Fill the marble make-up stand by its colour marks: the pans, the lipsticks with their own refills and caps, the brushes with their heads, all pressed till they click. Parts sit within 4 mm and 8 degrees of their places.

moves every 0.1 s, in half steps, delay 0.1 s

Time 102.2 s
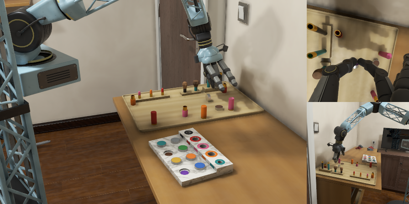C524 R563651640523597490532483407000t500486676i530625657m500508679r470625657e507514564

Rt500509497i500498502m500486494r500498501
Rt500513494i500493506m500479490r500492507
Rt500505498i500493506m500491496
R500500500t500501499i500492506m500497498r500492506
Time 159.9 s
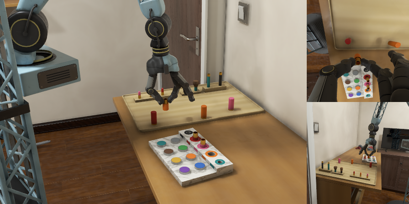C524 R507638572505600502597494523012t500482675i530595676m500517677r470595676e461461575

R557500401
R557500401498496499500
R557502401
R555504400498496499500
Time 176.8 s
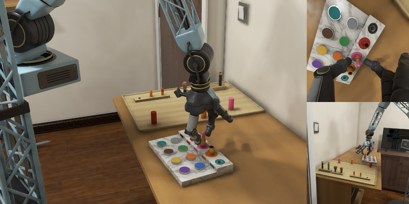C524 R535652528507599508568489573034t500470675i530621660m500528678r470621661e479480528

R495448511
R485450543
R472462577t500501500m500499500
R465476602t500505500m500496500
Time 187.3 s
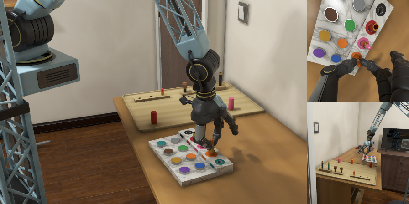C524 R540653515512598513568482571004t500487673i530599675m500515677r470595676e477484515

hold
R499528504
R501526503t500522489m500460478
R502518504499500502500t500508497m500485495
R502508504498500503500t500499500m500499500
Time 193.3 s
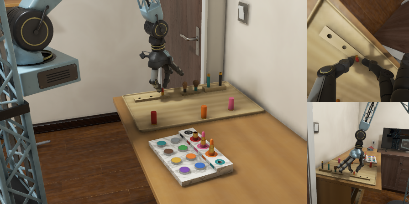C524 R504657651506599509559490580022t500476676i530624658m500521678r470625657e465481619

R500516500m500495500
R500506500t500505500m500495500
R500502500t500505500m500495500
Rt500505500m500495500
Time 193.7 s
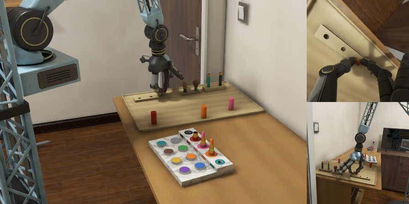C524 R504661651506599509559489580013t500481676i530624658m500517678r470625657e468484620

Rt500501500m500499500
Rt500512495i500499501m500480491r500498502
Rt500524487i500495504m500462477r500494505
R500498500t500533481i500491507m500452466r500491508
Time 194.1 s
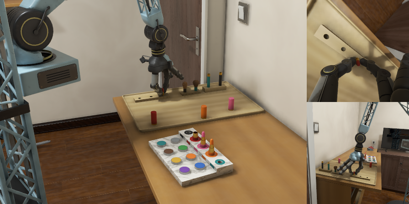C524 R504661651506599509559489580008t500483676i530624658m500514678r470625657e468484620

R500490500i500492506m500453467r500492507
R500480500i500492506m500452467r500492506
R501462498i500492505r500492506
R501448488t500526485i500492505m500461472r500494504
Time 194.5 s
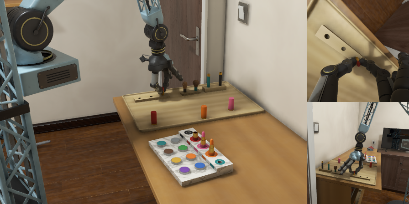C524 R504659652506599509559489580000t500491672i530614665m500505674r470614666e467482619

R510446461i500492505
R518454427t500494504i500516488m500505504r500516487
R523466402t500497503m500502503
R524472393500502500500t500499502m500500502
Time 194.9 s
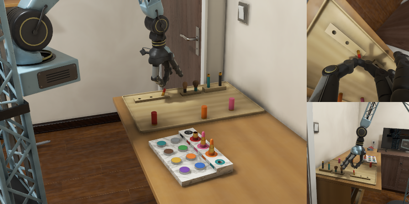C524 R505649644506599509559489580000t500490673i530610668m500506676r470608670e463474611

R523480390t500503501
R520488410m500498500
R514494451t500508497i500496503m500486494r500502498
Rt500503499i500493506m500493498r500495504
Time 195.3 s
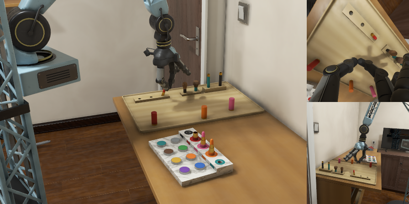C524 R510645623507599509559489580000t500488676i530624657m500509679r470621661e467469594

Ri500492506m500494498
Ri500492506
Ri500492506r500502499
hold
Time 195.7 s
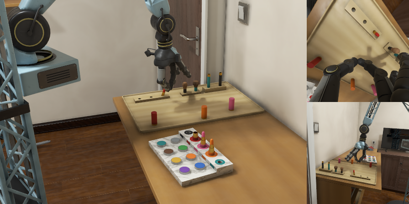C524 R511644622506599509559489580000t500489676i530616664m500508679r470613667e467469593

Rm500495498
hold
Rr500499500
Rt500502499r500499501
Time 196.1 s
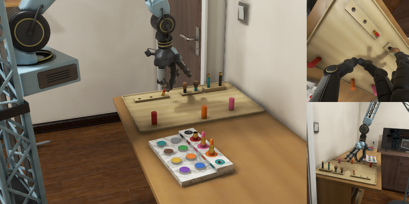C524 R511644622506599509559489580000t500489676i530610668m500508679r470616664e467469594

Rr500497502
Rt500502498r500497502
Rr500499500
Rm500496498r500499501
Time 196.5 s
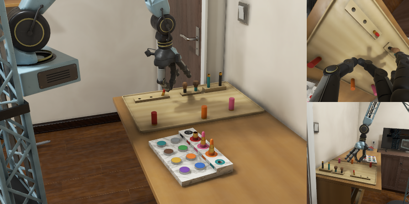C524 R511644622506599509559489580000t500488676i530610668m500508679r470613667e467469594

Rt500502499r500498501
hold
Rr500499500
Rr500499500
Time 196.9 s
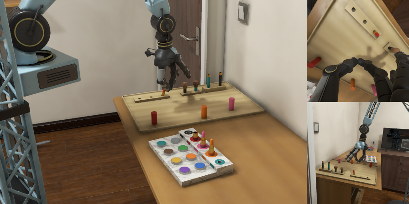C524 R511644622506599509559489580000t500488675i530610668m500508678r470610668e467469594

Rt500502499r500500501
Rr500500501
hold
Rt500502499r500503497
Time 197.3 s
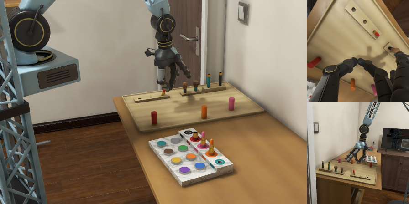C524 R511644622506599509559489580000t500488675i530610668m500507678r470611668e467469594

Rr500504497
Rt500501499i500501499m500498498
R499498502500504500500t500494500i500505496m500506500r500505496
R498496506500508500500t500483501i500511492m500519501r500508494
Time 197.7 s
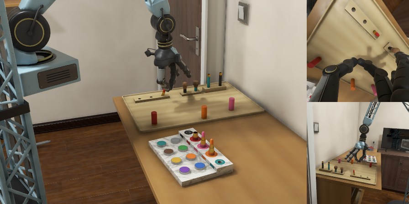C524 R511644622506599509559489580000t500487675i530610668m500507678r470615665e467469594

R497496512500514500500t500478501i500513490m500524501r500509492
R495498518500520500500t500483500r500507494
R494498523500528500500
R493498529500534500500
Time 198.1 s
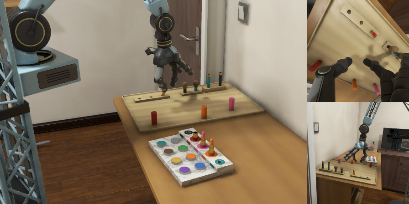C524 R510644624507599508567489574037t500469676i530623659m500529679r470623658e465469597

R492500530500538500500t500499500m500501500
R490502532500540500500
R492502533500540500500m500499499
R492500533500538500500t500501500
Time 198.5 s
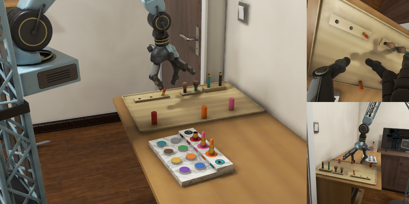C524 R509644630509599506584489554044t500466676i530624657m500532679r470625657e460469606

R492502533500538500500
R493502532500538500500
R493504532498540499500
R490504532498540499500
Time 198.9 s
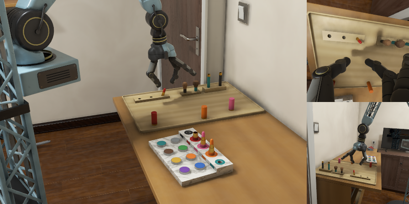C524 R507644637510599504595489529042t500466676i530624657m500531678r470625657e454471617

R492506533500538500500
R493504532501538498500
R493506532500538500500
R490508532500536500500
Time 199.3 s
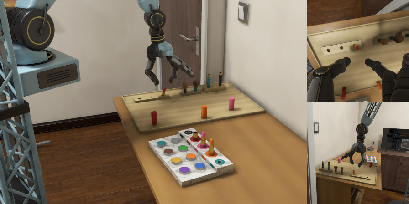C524 R506645643511599501599489501042t500466676i530624657m500531678r470625657e447474628

R493510529500532500500
R495510521498528499500
R497510515500520500500
R497510512500512500500
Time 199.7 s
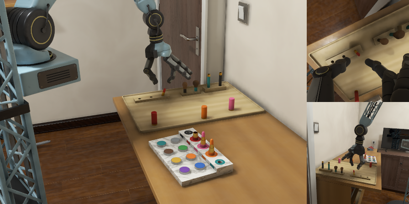C524 R504647649510599498597489477042t500466676i530624657m500531678r470625657e440478638

R499508504500506500500
R499506502
hold
hold
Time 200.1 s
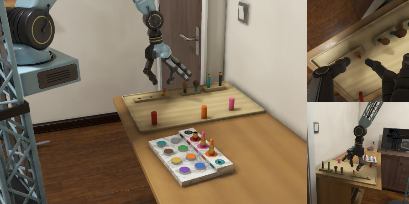C524 R504649650510599497595489471042t500466676i530624657m500531678r470625657e440480640

hold
hold
hold
R501504498501502498500
R503512499
